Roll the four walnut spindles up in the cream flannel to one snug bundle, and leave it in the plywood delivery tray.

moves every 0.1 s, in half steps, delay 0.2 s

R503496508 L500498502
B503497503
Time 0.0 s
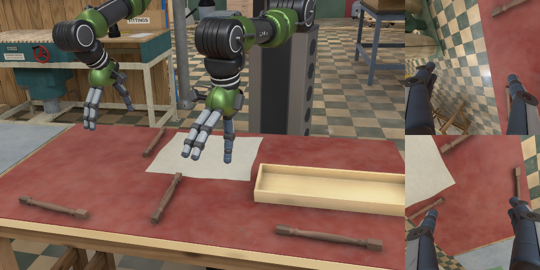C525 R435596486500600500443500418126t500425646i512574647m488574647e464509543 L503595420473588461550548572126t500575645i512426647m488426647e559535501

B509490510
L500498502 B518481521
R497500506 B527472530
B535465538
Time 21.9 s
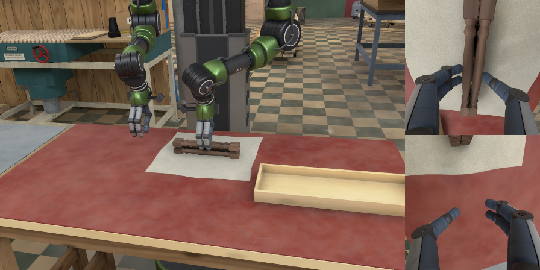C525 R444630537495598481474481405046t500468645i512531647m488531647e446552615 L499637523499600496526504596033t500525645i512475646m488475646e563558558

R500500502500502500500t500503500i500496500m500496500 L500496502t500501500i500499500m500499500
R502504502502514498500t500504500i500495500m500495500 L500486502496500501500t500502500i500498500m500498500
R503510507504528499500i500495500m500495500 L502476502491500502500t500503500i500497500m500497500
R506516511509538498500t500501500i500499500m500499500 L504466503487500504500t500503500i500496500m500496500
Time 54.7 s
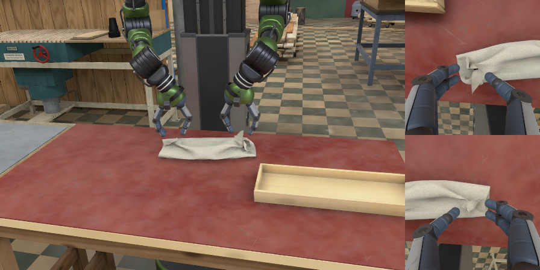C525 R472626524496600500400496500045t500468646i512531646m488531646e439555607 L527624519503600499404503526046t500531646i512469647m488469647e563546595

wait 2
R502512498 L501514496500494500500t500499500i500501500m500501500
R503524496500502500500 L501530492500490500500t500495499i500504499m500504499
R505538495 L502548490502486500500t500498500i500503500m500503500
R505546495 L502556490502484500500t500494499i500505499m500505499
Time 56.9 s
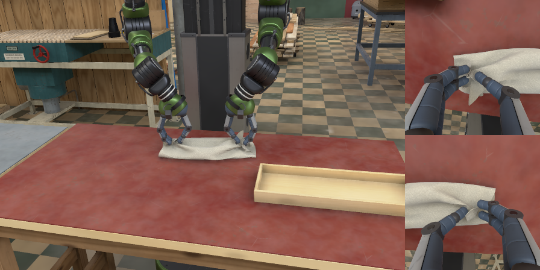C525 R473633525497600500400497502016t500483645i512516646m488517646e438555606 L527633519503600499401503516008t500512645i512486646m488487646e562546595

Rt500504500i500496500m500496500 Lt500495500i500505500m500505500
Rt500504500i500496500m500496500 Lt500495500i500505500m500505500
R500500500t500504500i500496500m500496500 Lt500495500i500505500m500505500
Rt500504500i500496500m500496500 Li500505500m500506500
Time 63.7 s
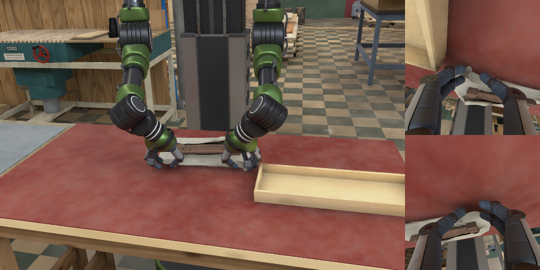C525 R468640497501588547402491519024t500479645i512520646m488520646e446556554 L525641492507587548400509498025t500522646i512480647m488479647e550559546

R506440591469486500500t500498500i500502500m500502500 L512440588469514504500t500501500i500499500m500499500
R506448611469486500500t500492500i500508500m500508500 L515446608469514504500t500507500i500492500m500493500
R507458617467486500500m500507500 L515454615468514506500
R508472609467486500500 L513468606470514507500
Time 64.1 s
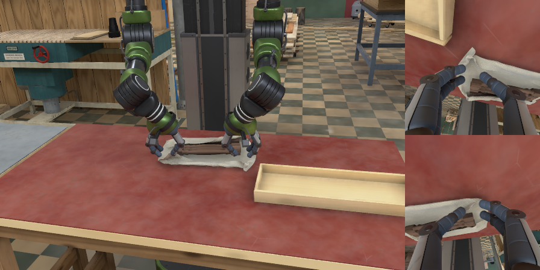C525 R468632505498594535401492515025t500478645i512520646m488521646e445559573 L526632500508593535400507503025t500522646i512479647m488479647e553558563

R507484593468486498500 L510482591470514507500i500498500
R505492570468486498500 L508492569470514509500t500501500
R503498549470486497500 L505496550470512509500
R501498529476490498500 L503498529477510506500
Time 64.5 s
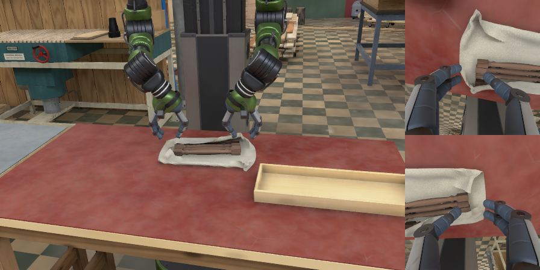C525 R470626523496599515400495508039t500471645i512528646m488527647e441557600 L528626518507598517401505510039t500528646i512472647m488473647e559550588

R499500514 L501498514485506503500
hold
hold
hold
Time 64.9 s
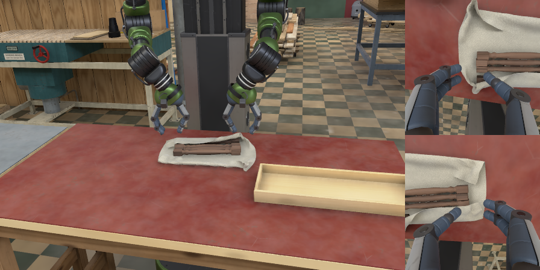C525 R470626529497600501400497502040t500471645i512528646m488528647e438553612 L529626524503600502401503516039t500529646i512472647m488472647e562544600

hold
hold
hold
R502498502
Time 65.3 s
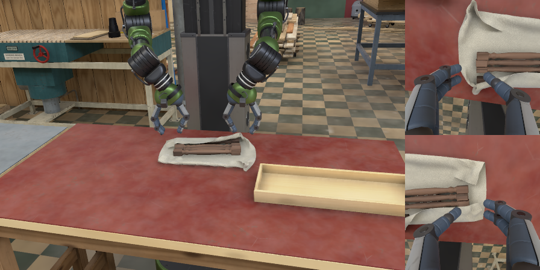C525 R470626529497600500400497502040t500471645i512528646m488528647e438553612 L529626524503600501401503516039t500529646i512472647m488472647e562543601

hold
R500500502
hold
hold
hold
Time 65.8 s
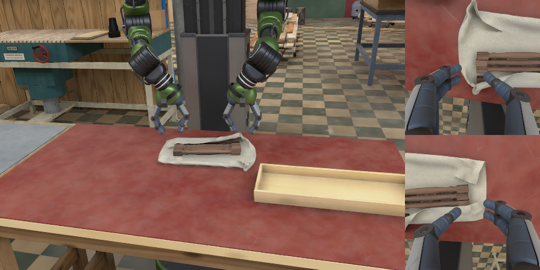C525 R470626529497600500400497502040t500471645i512528646m488528647e438553613 L529626524503600501401503516039t500529646i512472647m488472647e562543601

R492502497 L495502503500514500500t500498500i500502500m500502500
R481504490 L490502508500530500500t500493499i500505499m500505499
R469506482500502500500 L483502513500540500500t500496499i500503499m500503499
R458510476 L479502516500544500500t500500499i500501500m500501500
R452510473500504500500 L472502519500544500500t500502500m500499500
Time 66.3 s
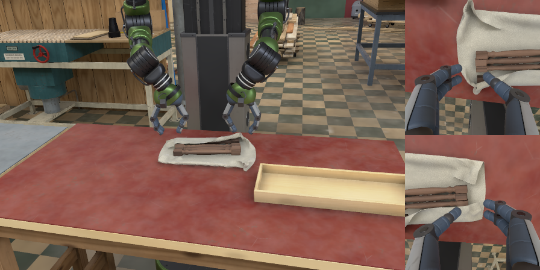C525 R469626529497600500400497502040t500471645i512528646m488528647e439553612 L528626524503600501403503523035t500527646i512474647m488474647e563544600

R454510473 L465504522500544500500
R463508479 L463504524500544502500t500501501
R476506487500502502500 L463504526500546502500
R487504494 L462502528500546502500
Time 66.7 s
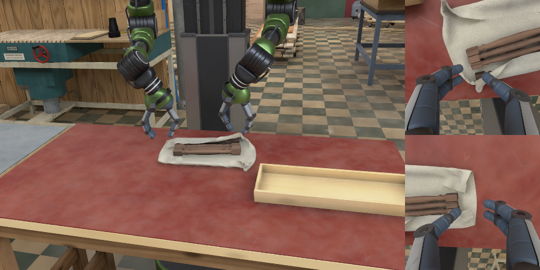C525 R461628525497600500400497504040t500471645i512528646m488528647e444554610 L524626527504600500412503547034t500526645i512475647m488475646e571545595

R494500499500502500500 L462502528500544500500
R498500500 L462504528500544500500
L463504526500544500500
L463504526502544502500
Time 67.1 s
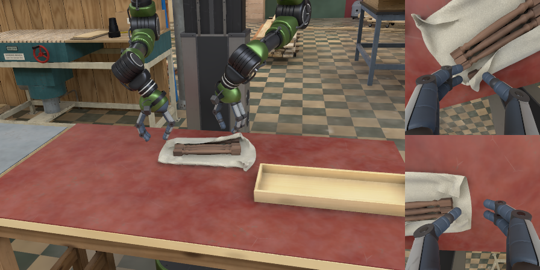C525 R458629523497600500400497505040t500471645i512528646m488528647e446555608 L517627532503600498427503569035t500527646i512475647m488475646e580547586

L463504526502544500500
L463504526502546500500
L463506526500546500500
L463510524500544502500
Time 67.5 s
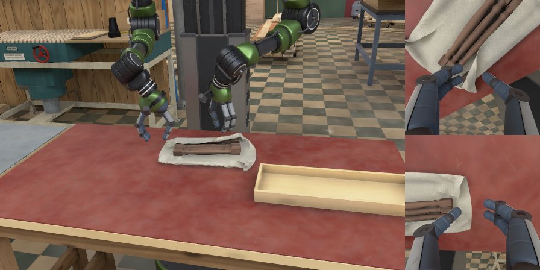C525 R458629523497600500400497505040t500471645i512528646m488528647e446555608 L511628536502600498447503585035t500527646i512475647m488475646e583549576

L465516522500544502500
L467522516500544502500
L473530513500544500500
L478536508500544500500
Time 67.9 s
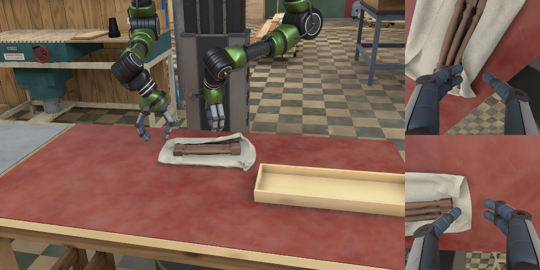C525 R458629523497600500400497505040t500471645i512528646m488528647e446555608 L505629540501600497472503596035t500527646i512475647m488475646e582552567

L485540505502542500500
L491540502502534500500
L498538502500522500500
L500534502
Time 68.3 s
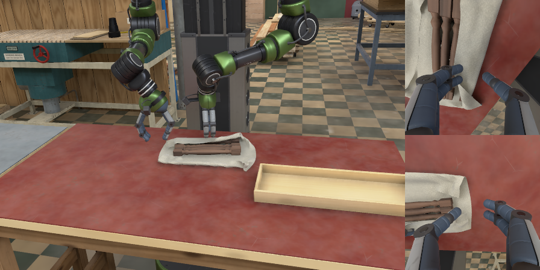C525 R458629523497600500400497505040t500471645i512528646m488528647e446555608 L501635542500600497497503600035t500527646i512475647m488475646e576555561

L500528502
L500520502
L500512500t500495500i500504500m500503501
L501508496i500505500m500504501
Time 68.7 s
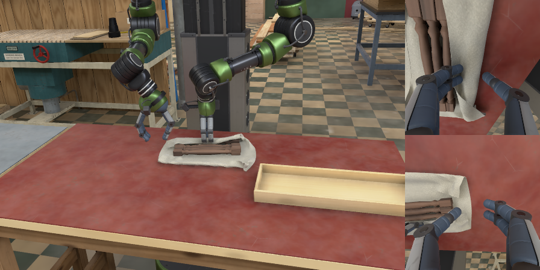C525 R458629523497600500400497505040t500471645i512528646m488528647e446555608 L500641542500600497507503600035t500527646i512475647m488475646e574556559

L499504494t500494500i500505500m500504500
L499502492t500494500i500505500m500505500
L499504492t500494500i500505500m500505500
Lt500494500i500505500
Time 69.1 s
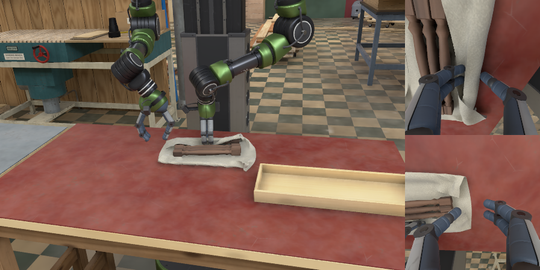C525 R458629523497600500400497505040t500471645i512528646m488528647e446555608 L500642541500600496507504600025t500522646i512480647m488480647e573556559

Lt500494499i500505500m500504500
Lt500498499i500505500m500505500
Li500506500m500501500
Li500507500
Lt500492498i500504498m500504499
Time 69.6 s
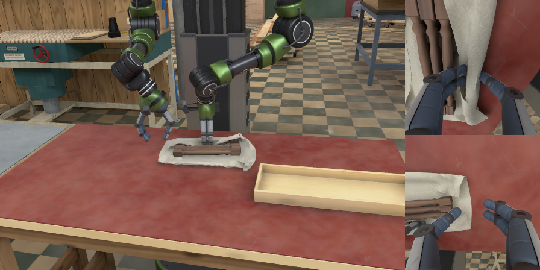C525 R458629523497600500400497505040t500471645i512528646m488528647e446555608 L500642541500600496507504600019t500520647i512484647m488484647e573556559

Lt500486495i500508496m500508497
Lt500480492i500513494m500513495
Lt500480492i500514494
Lm500514495
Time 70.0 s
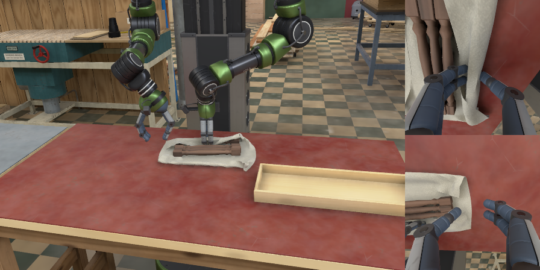C525 R458629523497600500400497505040t500471645i512528646m488528647e446555608 L500642540500600496507504600019t500520646i512484647m488484647e573556559

L500500500502500500500
L500492498
L501480496
L500468490
L499466482
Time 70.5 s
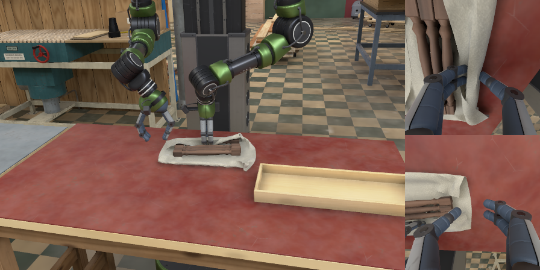C525 R458629523497600500400497505040t500471645i512528646m488528647e446555608 L500642540500600496507504600018t500519646i512484647m488484647e572556559

L497470471
L497480463
L495490458
L496496455
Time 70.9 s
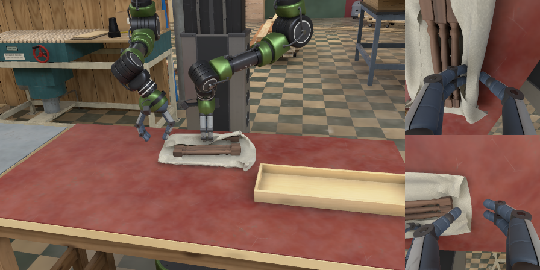C525 R458629523497600500400497505040t500471645i512528646m488528647e446555608 L500637538500600497507503600018t500519646i512484647m488484647e572556560

L496500455
L498502455
L495506458500498500500
L498510469
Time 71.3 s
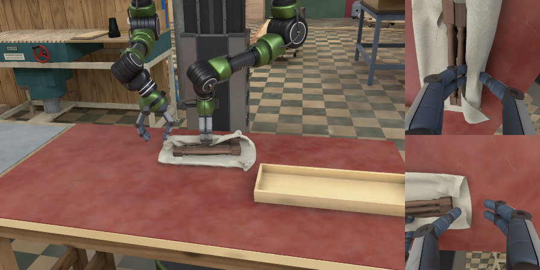C525 R458629523497600500400497505040t500471645i512528646m488528647e446555608 L499636530500600497507503600018t500519646i512484647m488484647e568557560

L499510484
L501508494498500500500
hold
hold
